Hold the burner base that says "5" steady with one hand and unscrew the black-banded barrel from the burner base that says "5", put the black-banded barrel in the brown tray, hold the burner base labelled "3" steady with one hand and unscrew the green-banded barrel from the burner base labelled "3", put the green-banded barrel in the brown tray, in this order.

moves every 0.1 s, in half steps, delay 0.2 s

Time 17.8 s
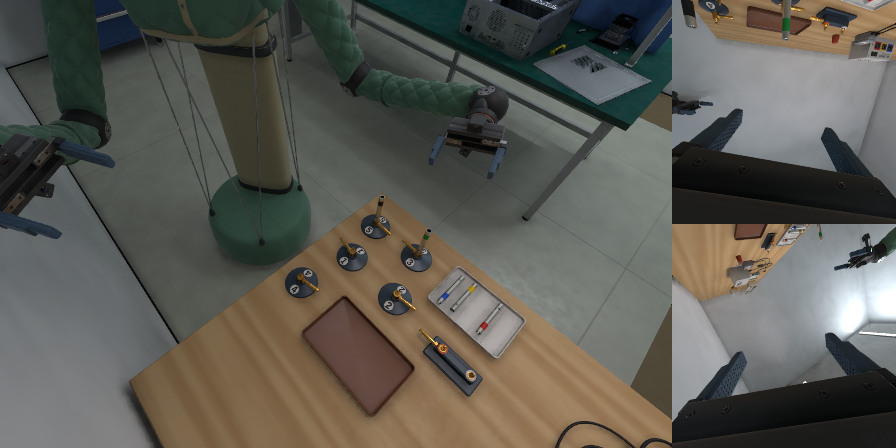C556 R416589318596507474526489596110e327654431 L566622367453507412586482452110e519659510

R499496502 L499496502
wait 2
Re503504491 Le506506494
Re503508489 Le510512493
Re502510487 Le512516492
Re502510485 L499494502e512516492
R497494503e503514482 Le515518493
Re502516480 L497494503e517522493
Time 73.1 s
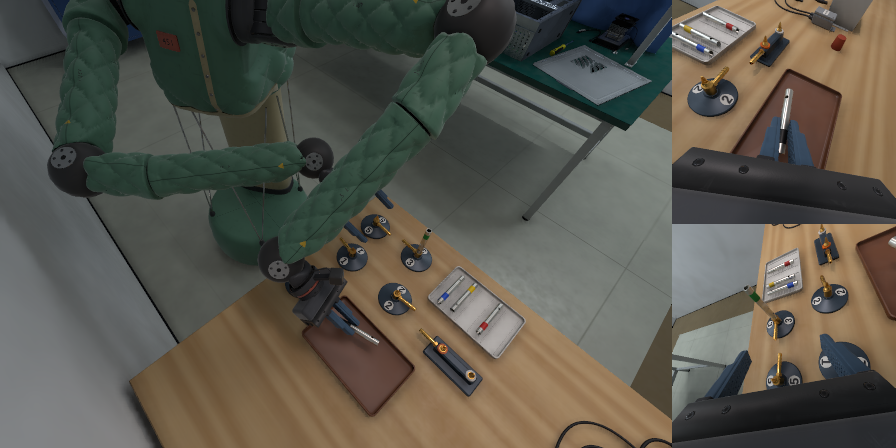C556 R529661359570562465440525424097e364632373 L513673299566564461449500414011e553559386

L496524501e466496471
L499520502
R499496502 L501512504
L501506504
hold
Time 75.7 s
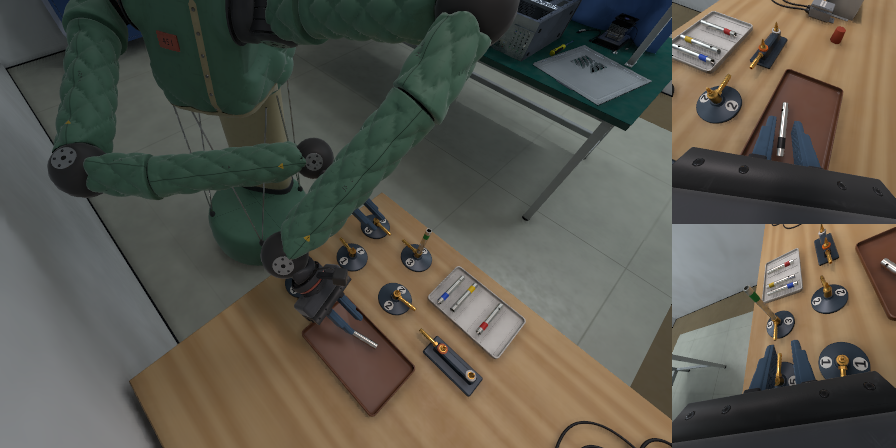C556 R529661359570562464440525424022e364632373 L514669301562569463443508418022e552552388

L515428523528526504500
L518430526527526506500
L521432529527526506500
R498498501498500501500 L524434532528528504500
L527438536526528505500
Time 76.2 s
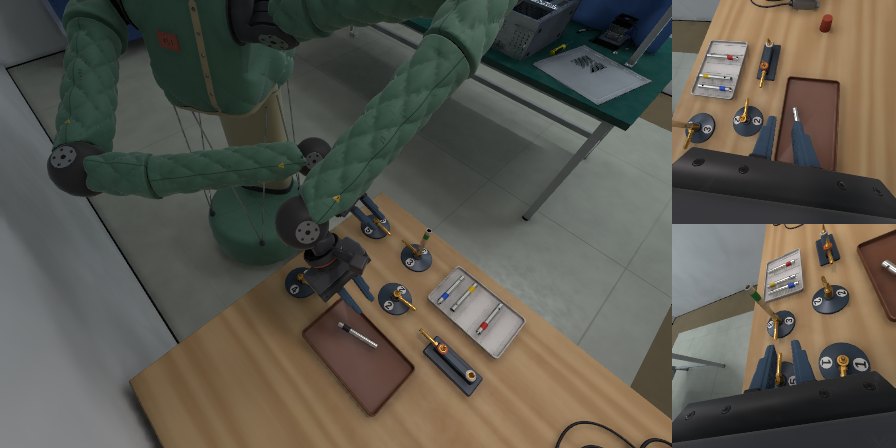C556 R529661359570561464440524423022e364632373 L519649306550581470424524440022e565545408

L531442539525528507500
R499496502498500501500 L534446542525528507500
Re508494500 L537450545523528506500
R497496503 L539454547523530508500
L540462549521530508500
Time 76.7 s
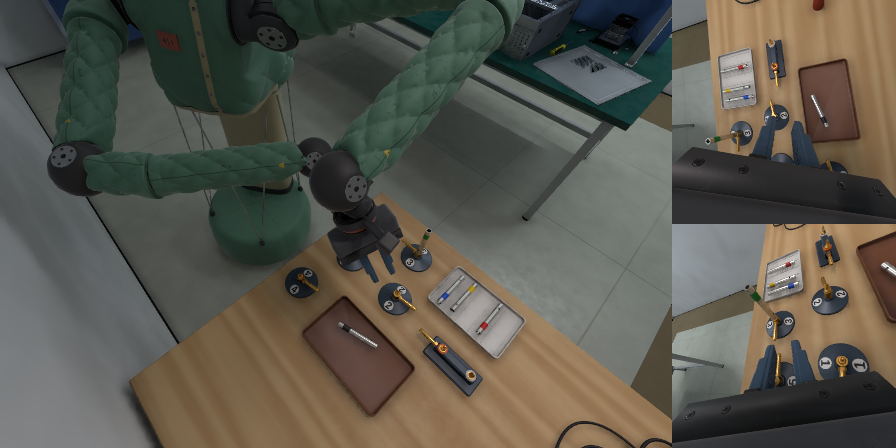C556 R529661359570561464440522423022e364631373 L526637315539589477411530465022e575548423

R499498502498498501500 L542468548519528507500
L536476541514524506500e536576541
R499496502 L526484532512516505500e528578525
L521490527509512503500
L518490526509512502500e515552514
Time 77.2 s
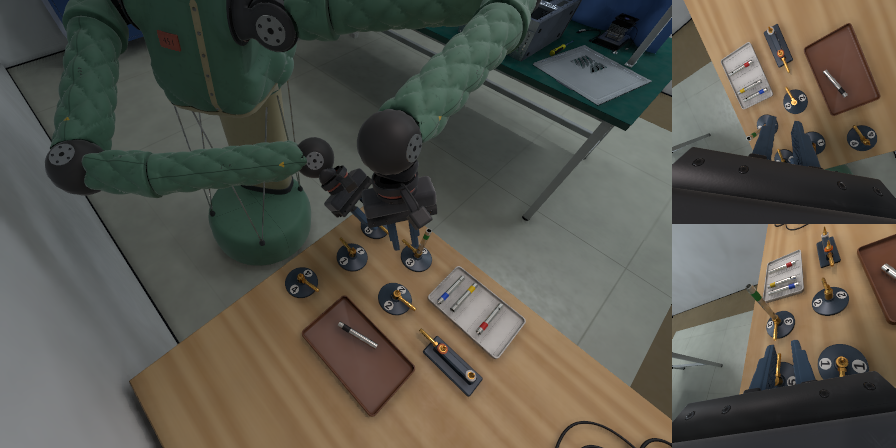C556 R529661359570561464441521422022e364630373 L536629326527595483404526493022e588565440

L519492528507512502500e510528520
L518492526507512504500e504496520
L518494526507514504500e503478524
L521496527507514504500e499462525
R499498502498500501500 L521498527507514504500e499464525
